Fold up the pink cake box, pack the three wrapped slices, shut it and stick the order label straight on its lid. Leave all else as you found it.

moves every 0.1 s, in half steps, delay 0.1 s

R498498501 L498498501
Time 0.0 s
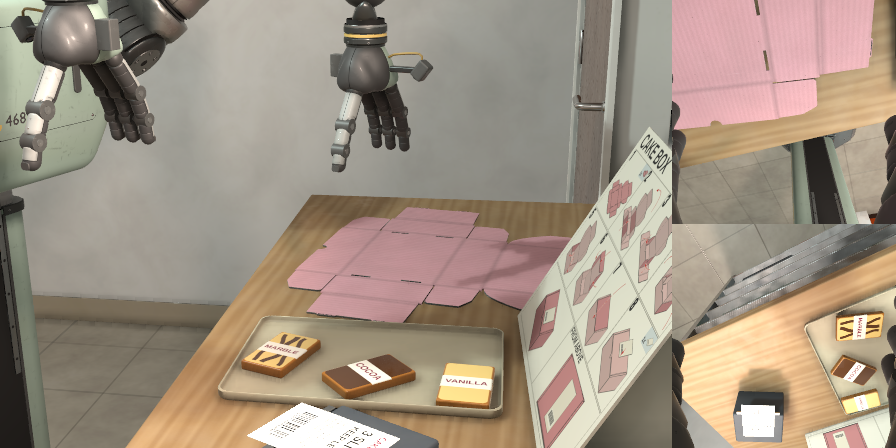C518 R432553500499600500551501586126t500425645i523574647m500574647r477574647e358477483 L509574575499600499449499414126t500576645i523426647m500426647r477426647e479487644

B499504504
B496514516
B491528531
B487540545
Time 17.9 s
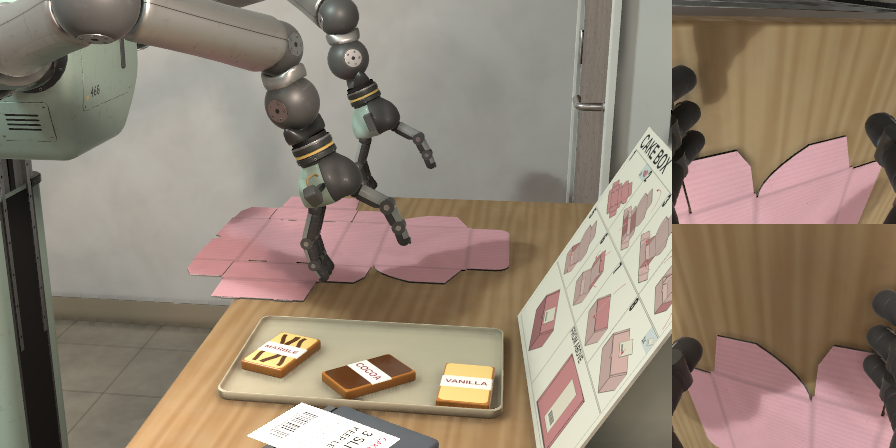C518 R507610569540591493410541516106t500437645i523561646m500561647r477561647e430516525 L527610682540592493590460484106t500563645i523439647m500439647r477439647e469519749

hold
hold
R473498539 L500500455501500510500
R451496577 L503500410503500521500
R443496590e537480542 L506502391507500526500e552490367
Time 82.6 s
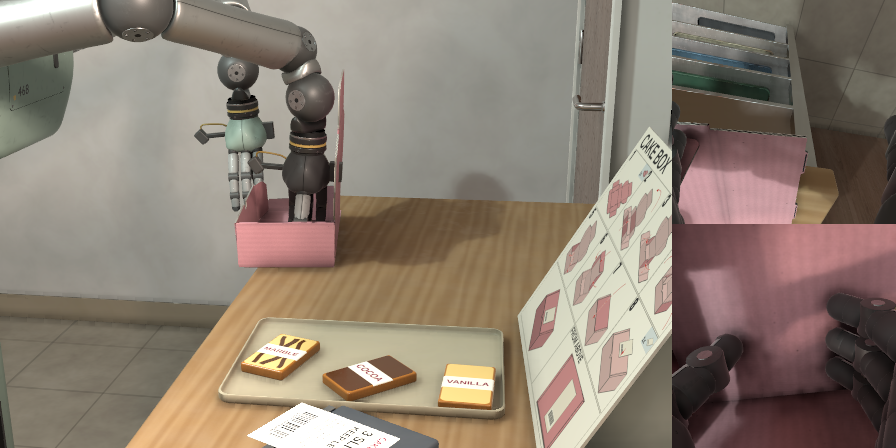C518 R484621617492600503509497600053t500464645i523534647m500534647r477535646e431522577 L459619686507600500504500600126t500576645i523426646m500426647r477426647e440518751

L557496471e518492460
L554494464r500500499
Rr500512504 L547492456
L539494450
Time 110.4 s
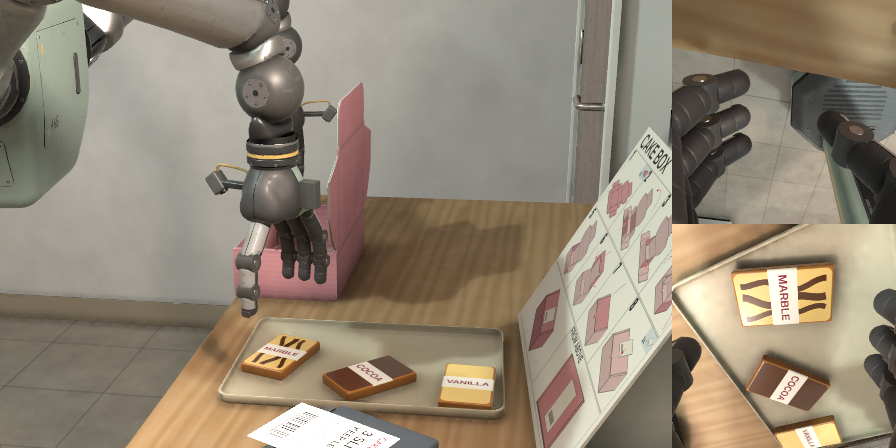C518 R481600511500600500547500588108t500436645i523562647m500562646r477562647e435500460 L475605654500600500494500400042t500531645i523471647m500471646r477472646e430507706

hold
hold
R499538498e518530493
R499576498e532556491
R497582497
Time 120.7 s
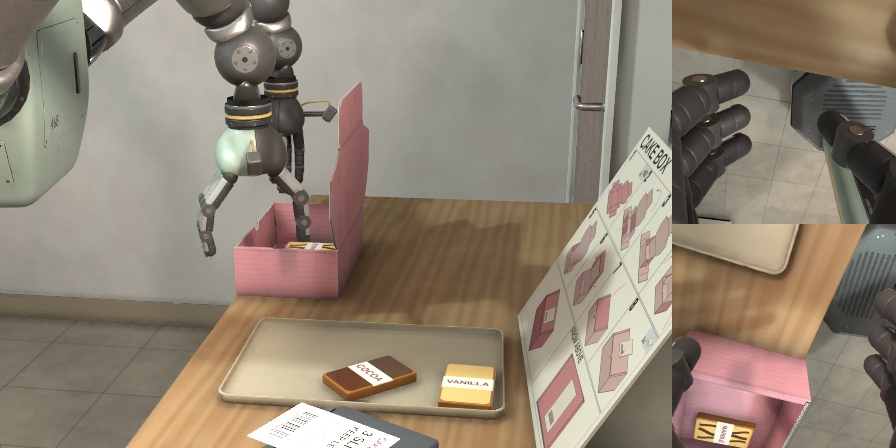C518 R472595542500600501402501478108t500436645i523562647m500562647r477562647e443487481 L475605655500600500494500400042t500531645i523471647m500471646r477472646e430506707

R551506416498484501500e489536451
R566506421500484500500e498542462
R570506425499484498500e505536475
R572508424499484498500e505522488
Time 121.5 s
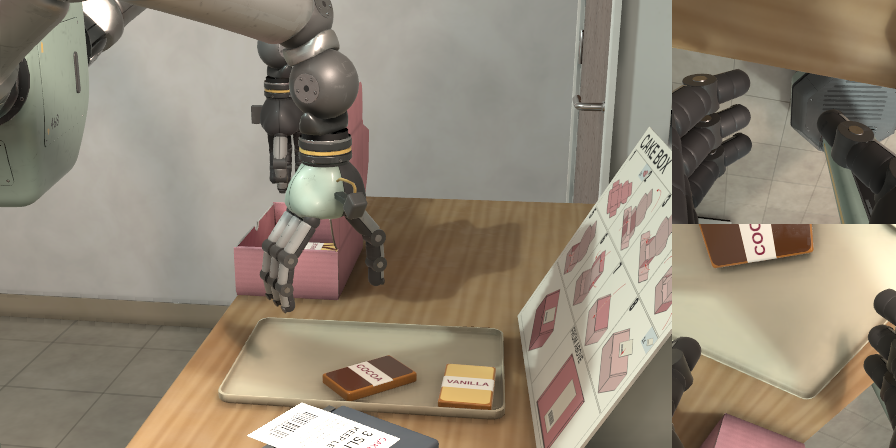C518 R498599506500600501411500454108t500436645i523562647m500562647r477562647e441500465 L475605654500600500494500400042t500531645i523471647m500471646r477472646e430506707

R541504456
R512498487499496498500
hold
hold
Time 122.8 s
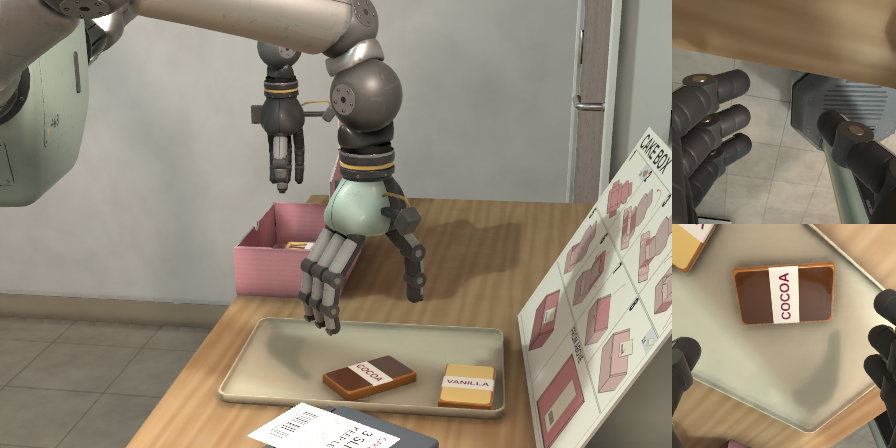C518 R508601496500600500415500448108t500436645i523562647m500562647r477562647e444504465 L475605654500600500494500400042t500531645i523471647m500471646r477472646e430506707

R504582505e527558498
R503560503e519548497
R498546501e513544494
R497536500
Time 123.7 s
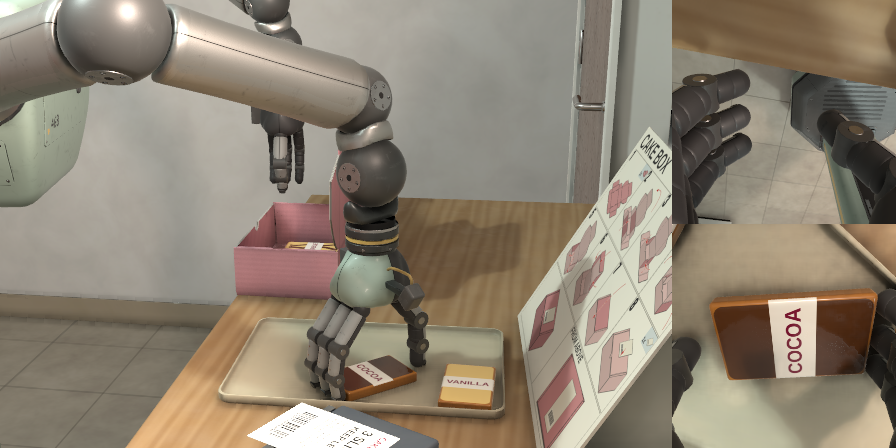C518 R508621497500600500415500448108t500436645i523562647m500562647r477562647e450518464 L475605654500600500494500400042t500531645i523471647m500471646r477472646e430506707

Rt500510500i500492500m500492500r500492500
Rt500510500i500490500m500490500r500489500
Rt500508500i500489500m500489500r500488500
Rt500500501i500499500m500499500r500494500
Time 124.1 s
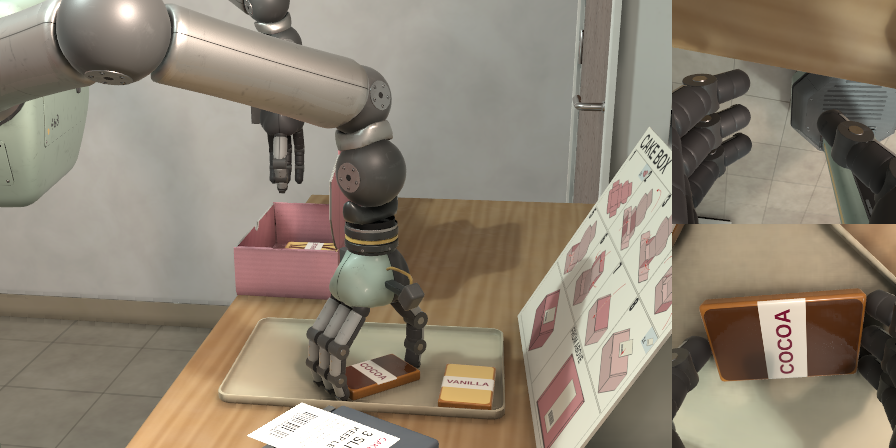C518 R508621497500600500415500448093t500444645i523555647m500555647r477556646e449518464 L475605654500600500494500400042t500531645i523471647m500471646r477472646e430506707

Rt500498500i500499500r500499500
Rt500504501i500498501m500499501r500499501
Rt500510501i500494501m500496501r500497501
hold
Rt500512500i500492500m500492500r500493500
hold
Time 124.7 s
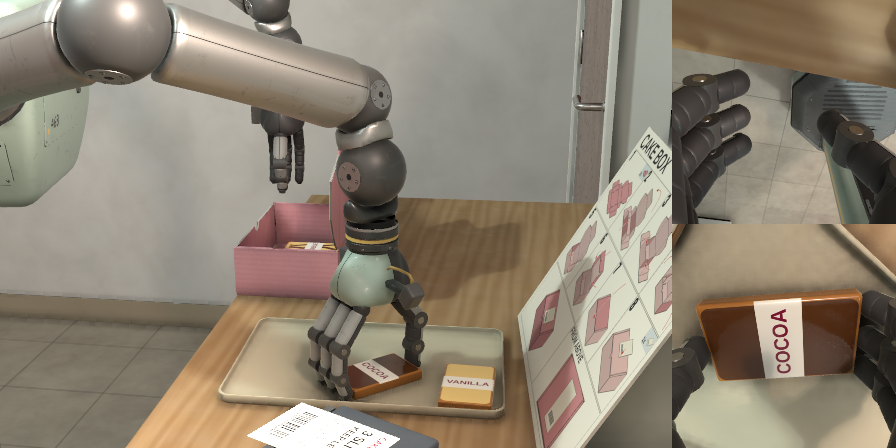C518 R508621497500600500415500448090t500444645i523552647m500552647r477552646e449518464 L475605654500600500494500400042t500531645i523471647m500471646r477472646e430506707

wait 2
Rm500494500
R498494501
R494460505502502499500
R482428513502506499500
R458430534500512500500
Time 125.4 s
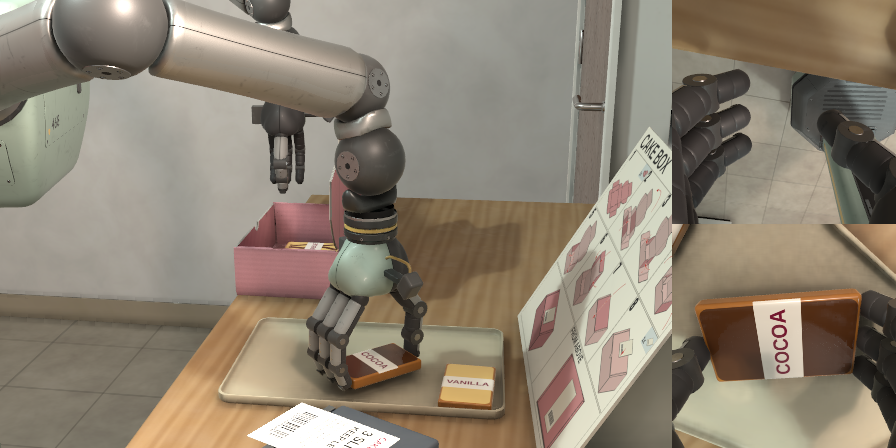C518 R508616498500600500414500449090t500444645i523552647m500552647r477552646e449517464 L475605654500600500494500400042t500531645i523471647m500471646r477472646e430506707

R438450554498520501500
R429462562500524500500
R426466567500524500500e490468506
R426468567500522500500e493458517
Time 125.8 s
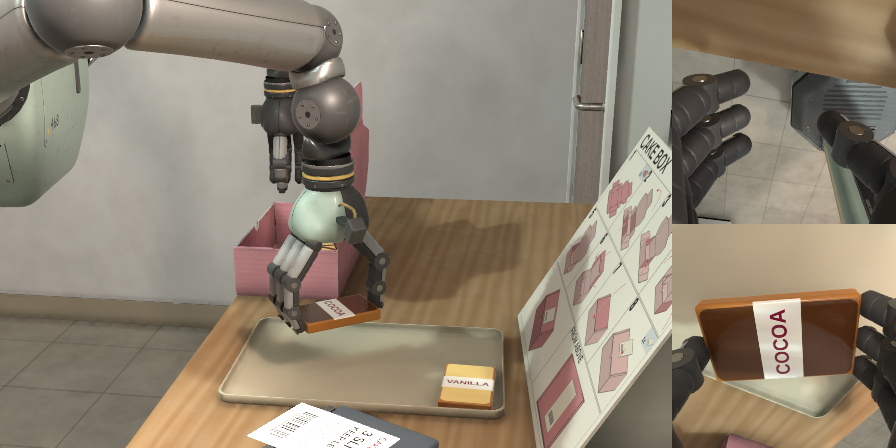C518 R495605510501600500407501462090t500444645i523552647m500552647r477552646e444512461 L475605654500600500494500400042t500531645i523471647m500471646r477472646e430506707

R426468567500522500500e500466521
R429472570501522502500e506472522
R432474575501520502500e509458537
R439476579501520502500e514458546
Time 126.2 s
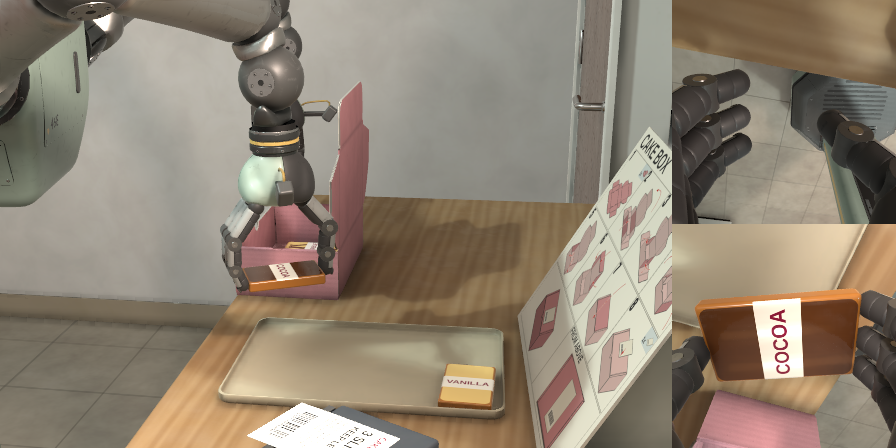C518 R480598525501600500402501478090t500444645i523552647m500552647r477552646e443504464 L475605654500600500494500400042t500531645i523471647m500471646r477472646e430506706

R446478584500520500500e523468554
R467484587501518502500e535478565
R489490594501516502500
R506498598501516502500
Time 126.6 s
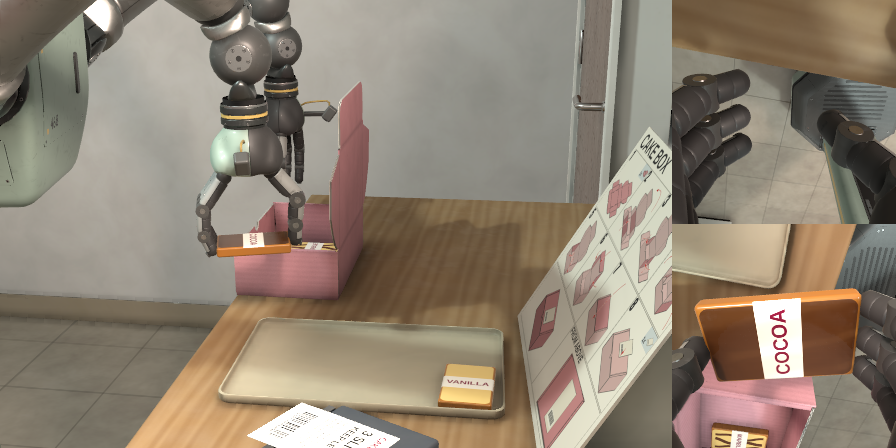C518 R471594544500600500400500492090t500444645i523552647m500552647r477552646e448496476 L475605654500600500494500400042t500531645i523471647m500471646r477472646e430506706

R516502600501516502500
R521502601502516499500
R524504601502516499500e534504597
R524510598502516499500e527508598
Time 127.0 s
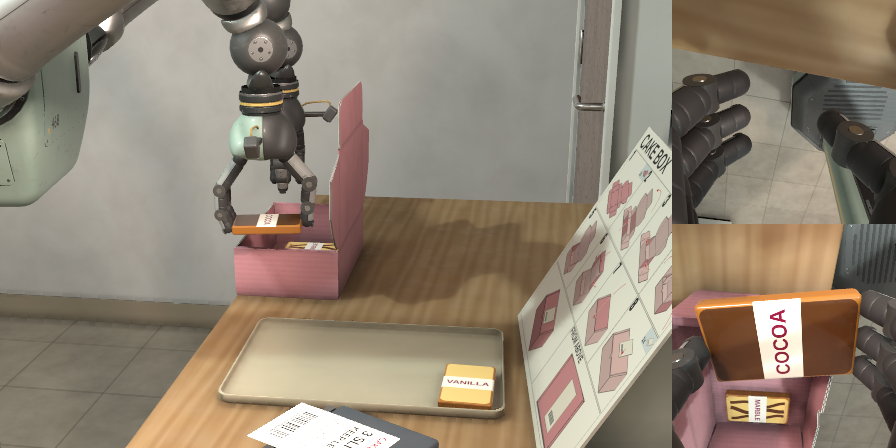C518 R475595566500600499400500504090t500444645i523552647m500552647r477552646e458496496 L475605654500600500494500400042t500531645i523471647m500471646r477472646e430506706

R529512597502514499500e524514598
R530512596502514499500
R528512590502514499500
R516508555502510499500
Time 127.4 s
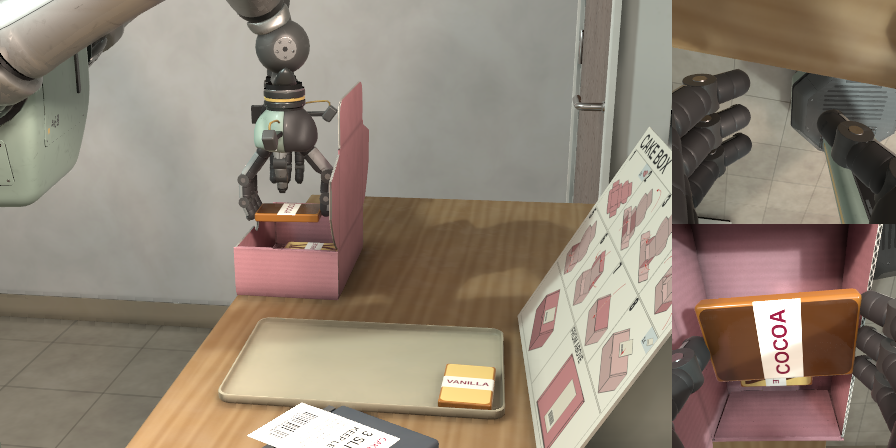C518 R482597588499600499401500516090t500444645i523552647m500552647r477552646e463498518 L475605655500600500494500400042t500531645i523471647m500471646r477472646e430506706

R503500516
hold
hold
hold
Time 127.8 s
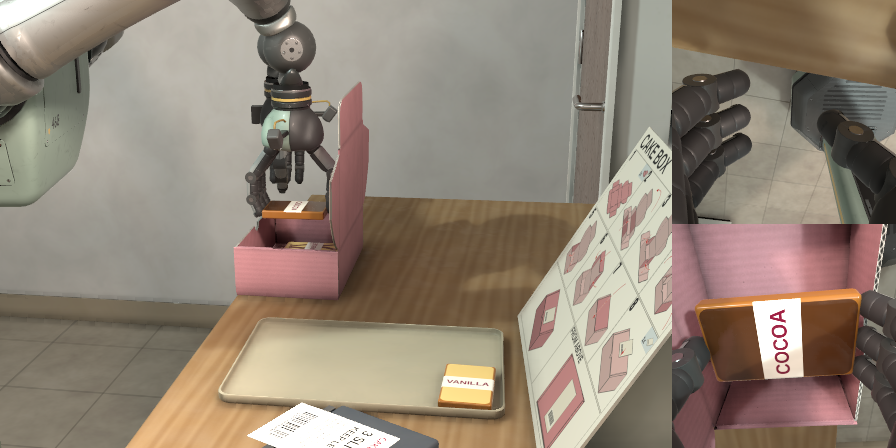C518 R483598592500600500402500519090t500444645i523552647m500552647r477552646e464500525 L475605654500600500494500400042t500531645i523471647m500471646r477472646e430506706

hold
R508532503500498500500
R515562508500496500500
R511570504
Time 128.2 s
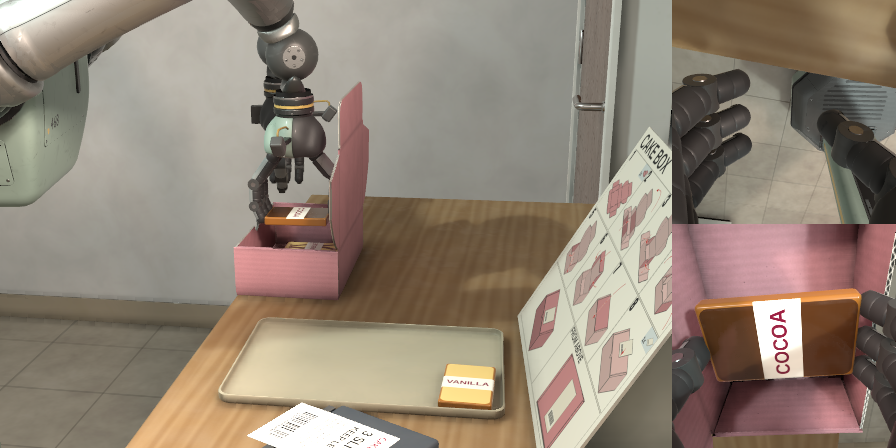C518 R484603593500600500402500518090t500444645i523552647m500552647r477552646e465502526 L475605655500600500494500400042t500531645i523471647m500471646r477472646e430506706

R504564499
R497552497502500499500
R496540498
R499530498e505516509
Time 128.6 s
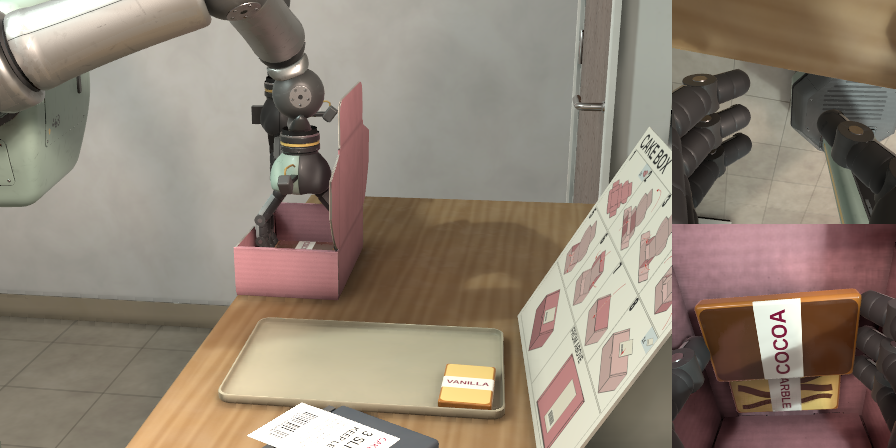C518 R485616594500600500401500517090t500444645i523552647m500552647r477552646e468510529 L475605654500600500494500400042t500531645i523471647m500471646r477472646e430506706

R499526498
R499514498
hold
R497502497
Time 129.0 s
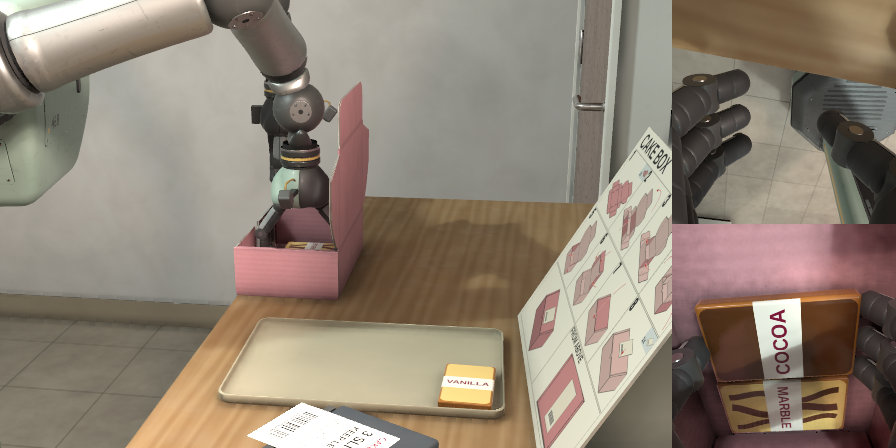C518 R485621594500600500401500517090t500444645i523552647m500552646r477552646e469513530 L475605655500600500494500400042t500531645i523471647m500471646r477472646e430506706

hold
Rt500509501i500495500m500496500r500496500
Rt500503500i500498500m500499500r500499500
Rt500499500i500501500m500501500r500501500
hold
Rt500499500i500501500m500501500r500501500
Ri500502500m500502500r500502500
Rt500497500i500504500m500505500r500504500
Ri500505500m500506500r500505500
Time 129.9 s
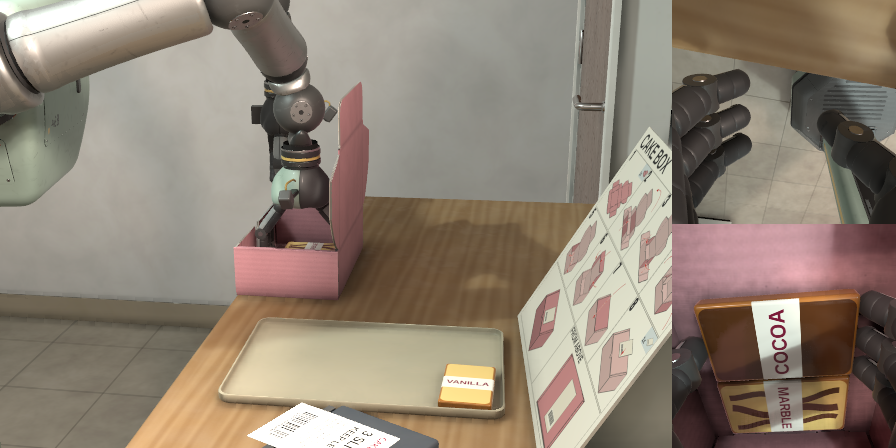C518 R486621594500600500401499517093t500441645i523553646m500552646r477553646e469513530 L475605655500600500494500400042t500531645i523471647m500471646r477472646e430506706

Rt500497500i500505500r500505500
Ri500504500m500504500r500504500
R497496497t500498500m500503500r500503500
R497468497r500503500
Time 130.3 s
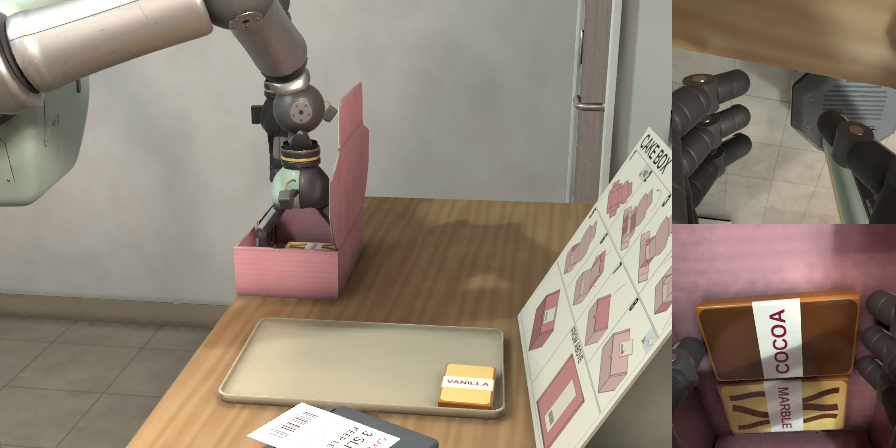C518 R486621594500600500401500517101t500439645i523558647m500557646r477557646e469513530 L475605655500600500494500400042t500531645i523471647m500471646r477472646e430506706

R497434497i500499500m500501500
R496410495
R491408487500504500500t500497499i500501500m500503500r500504500
R481430460500516500500t500499499i500501500m500501500r500503500e483458459
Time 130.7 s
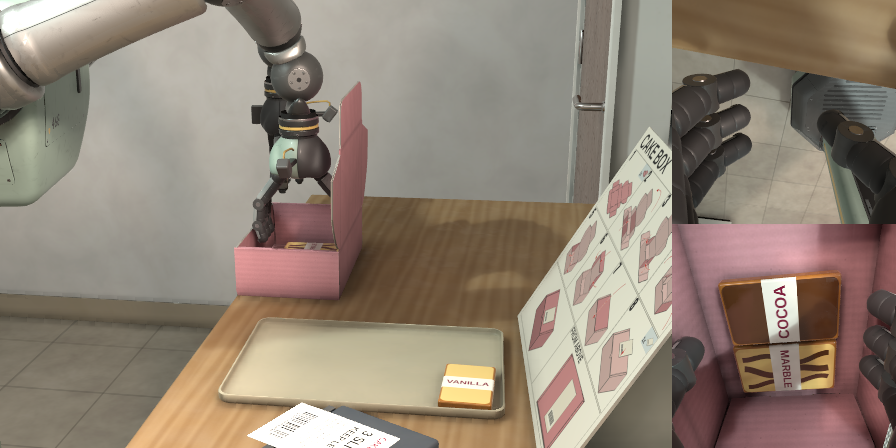C518 R485606593500600500402500517103t500438645i523558647m500559647r477559646e467506527 L475605655500600500494500400042t500531645i523471647m500471646r477472646e430506706

R473456433500526500500i500502500m500501500
R468472414500532500500t500500501i500503500m500501500
R467478407500536500500
R476480402500538500500t500499500i500503500m500502500r500501500e478490411
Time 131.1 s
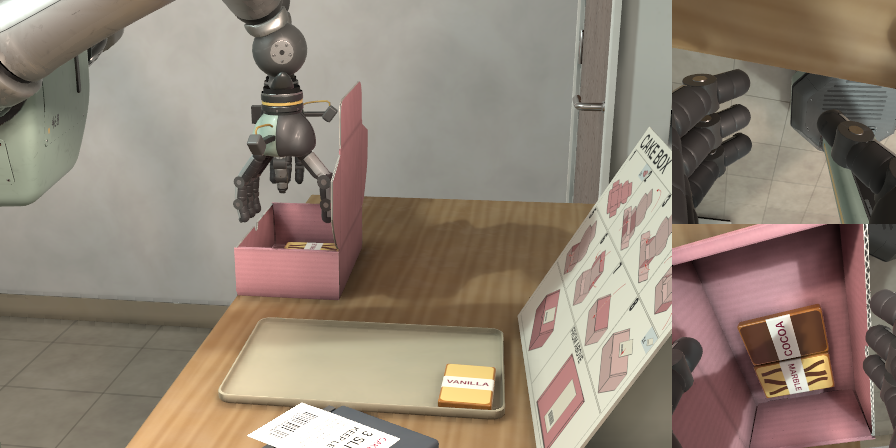C518 R480597578501600500407500537105t500437645i523560647m500560647r477561646e464500513 L475605654500600500494500400042t500531645i523471647m500471646r477472646e430506706

R487480403500536500500e463472418
R498478401498536501500i500501500e459474419
R507478398498536501500e462492417
R517484398501536502500e463504418
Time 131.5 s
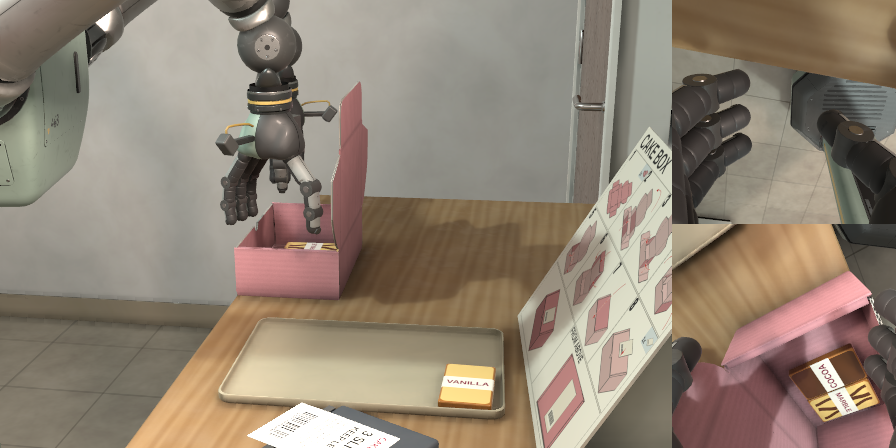C518 R478593557501600500421500561107t500437645i523562647m500562647r477562647e456495493 L475605655500600500494500400042t500531645i523471647m500471646r477472646e430506707

R525488401500534500500
R538494406500532500500
R547500408500534500500e471500461
R554504413498532501500e476494476
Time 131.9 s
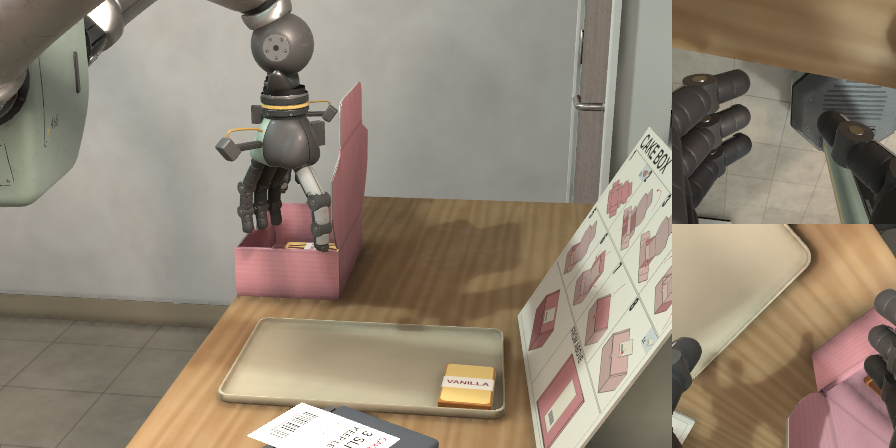C518 R485591536500600501439499579107t500436645i523562647m500562647r477562647e449497476 L475605654500600500494500400042t500531645i523471647m500471646r477472646e430506707

R558502415499532498500e487506479
R562506422499534498500e501516486
R567510431499534498500e511518498
R571512441500536500500e521520509
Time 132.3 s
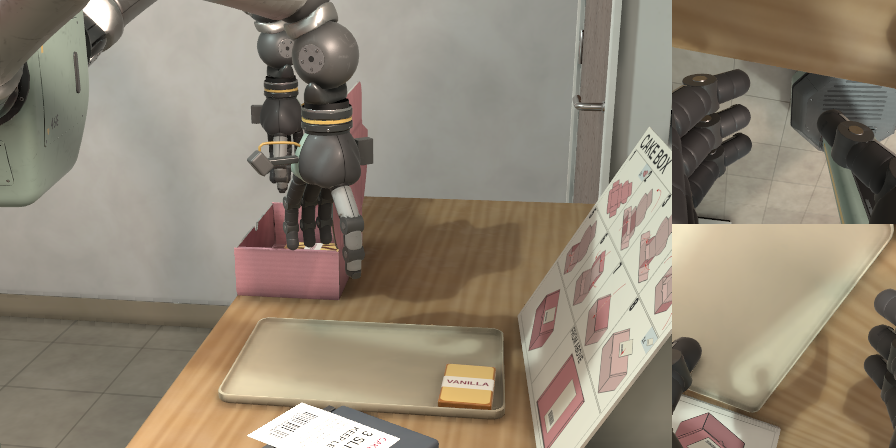C518 R499593518500600500461500592107t500436645i523562647m500562647r477562647e445498471 L475605654500600500494500400042t500531645i523471647m500471646r477472646e430506707

R573512450500536500500e527518519
R574512451499536498500
R577512451499536498500
R576512453500536497500
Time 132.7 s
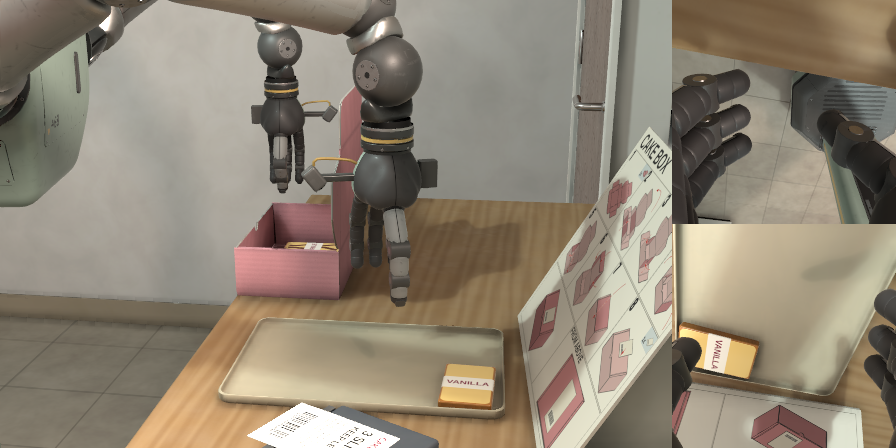C518 R515596506499600500488500599107t500436645i523562647m500562647r477562647e450502474 L475605654500600500494500400042t500531645i523471647m500471646r477472646e430506706

R574514451500536497500
R574514451499536498500
R571512454499532498500
R544506472500520497500
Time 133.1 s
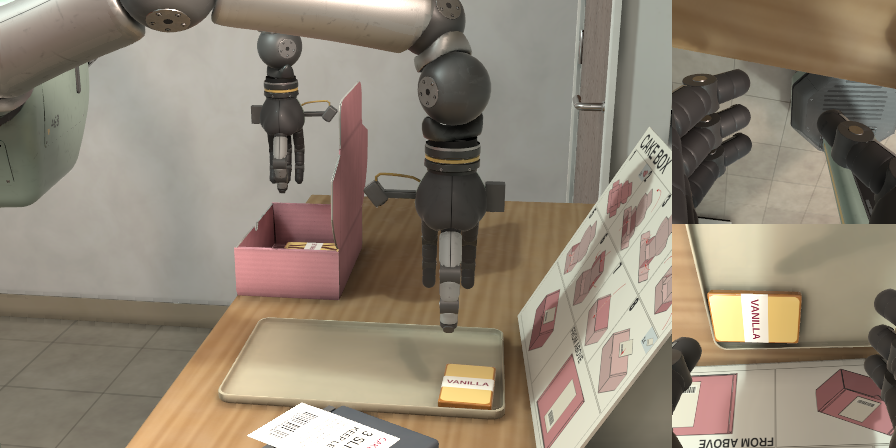C518 R532600495499600500515500599107t500436645i523562647m500562647r477562647e459509483 L475605654500600500494500400042t500531645i523471647m500471646r477472646e430506707

hold
hold
hold
hold
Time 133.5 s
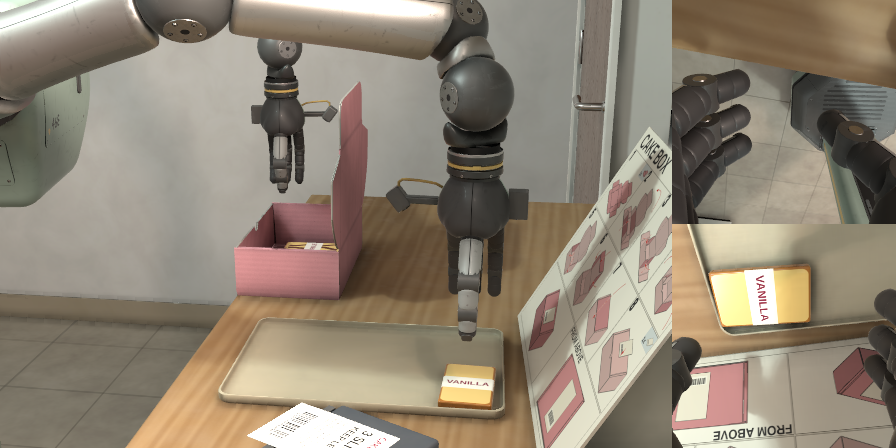C518 R536600493500600500521500598107t500436645i523562647m500562647r477562647e462512487 L475605654500600500494500400042t500531645i523471647m500471646r477472646e429506707

hold
R498542494
R497580487500498500500
R495582488
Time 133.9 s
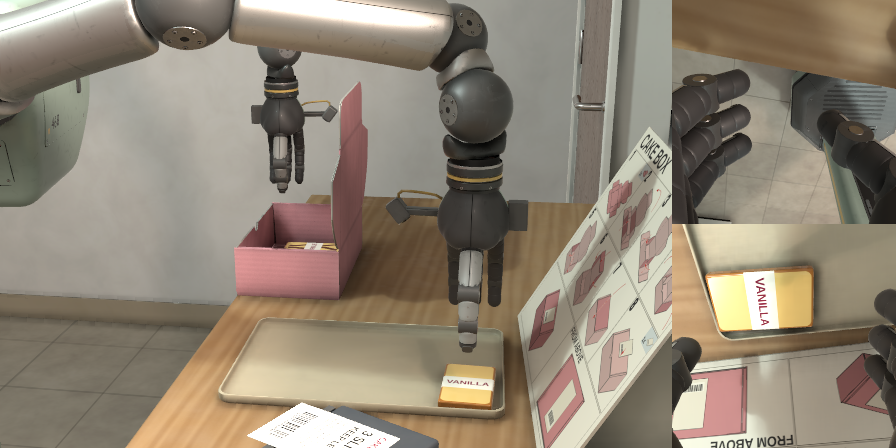C518 R536606492500600500520500598107t500436645i523562647m500562647r477562647e462514486 L475605655500600500494500400042t500531645i523471647m500471646r477472646e430506707

R497556497
R496530501
hold
hold
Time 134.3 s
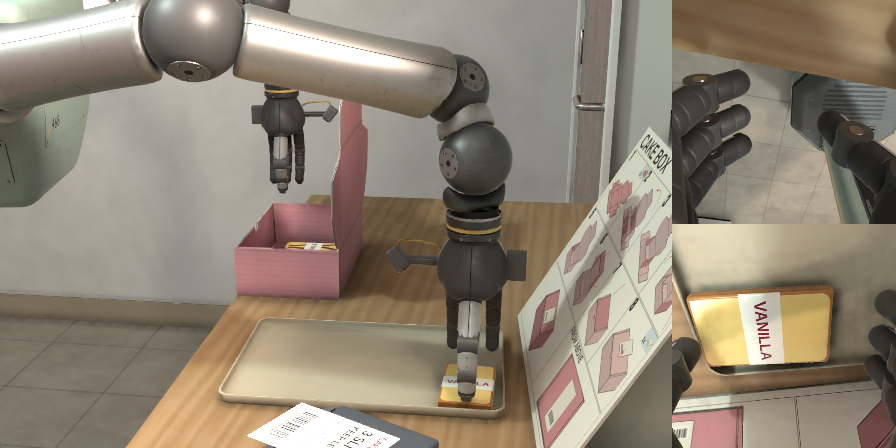C518 R536617491500600500520500598107t500436645i523562647m500562647r477562647e464521485 L475605654500600500494500400042t500531645i523471647m500471646r477472646e430506707

hold
hold
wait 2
R497496500
hold
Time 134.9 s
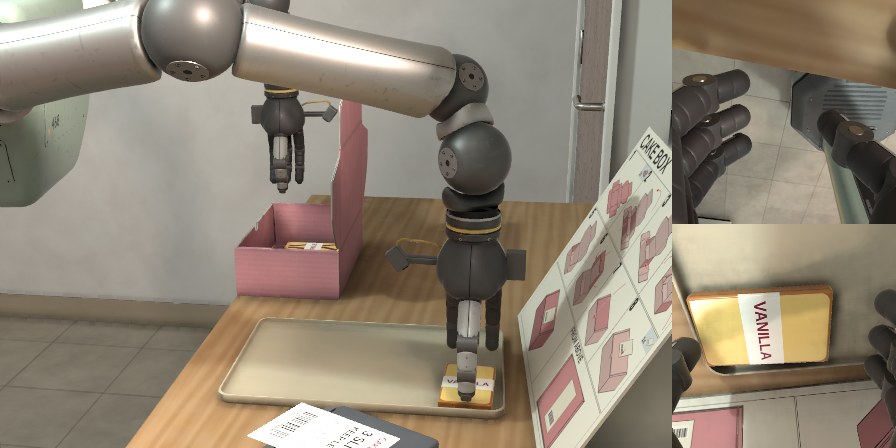C518 R536617491500600500520500598107t500436645i523562647m500562647r477562647e464521484 L475605654500600500494500400042t500531645i523471647m500471646r477472646e430506707

hold
hold
R497510500
R498518501
R498512501
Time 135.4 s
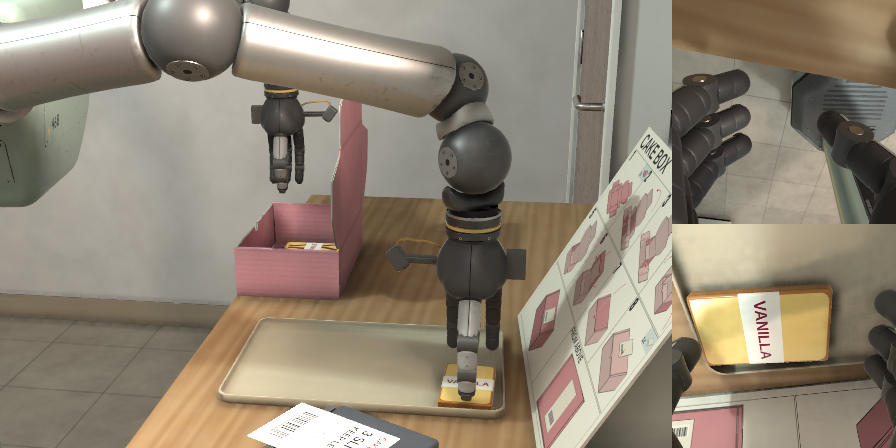C518 R536617491500600500520500598107t500436645i523562647m500562647r477562647e464521484 L475605654500600500494500400042t500531645i523471647m500471646r477472646e430506707

R497502500
Rt500500501
hold
hold
R497502500
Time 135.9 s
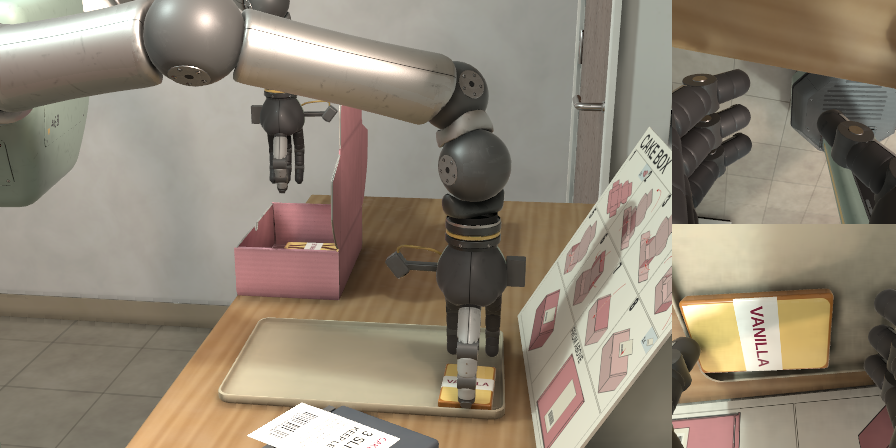C518 R536619492500600500520500598108t500436645i523562647m500562647r477562647e464522485 L475605654500600500494500400042t500531645i523471647m500471646r477472646e430506707

R497504500t500501500
hold
R496504498
hold
Rt500502501
R497504500
R499504508
